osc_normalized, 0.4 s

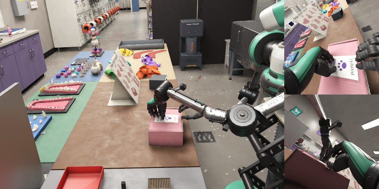R 490 5 908, 94 -3 -34, 34 0 94, 22, tips 15 29 124, 21 66 125, 4 66 125, -12 66 121, -28 68 109. L 594 -5 892, -8 -8 -99, -44 90 -4, 19, tips 16 -31 124, 21 -66 126, 4 -64 125, -13 -67 121, -27 -69 109. Base. Camera 564 1059 1476, 10 -91 -40, -99 -9 -5

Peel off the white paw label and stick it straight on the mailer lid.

[-0.037, -0.052, 0.033, 0.001, 0.019, 0.014, 0.39, 0.001, -0.043, 0.000, 0.000, 0.037, 0.000, 0.000, 0.037, 0.000, 0.000, 0.037, 0.000, 0.001, 0.037, 0.000, -0.018, 0.002, 0.032, 0.000, 0.000, 0.000, 0.39, 0.000, 0.022, 0.000, 0.000, 0.000, 0.000, -0.001, -0.011, 0.009, 0.000, 0.000, 0.000, 0.000, 0.000, 0.000, 0.000, 0.000, 0.000]
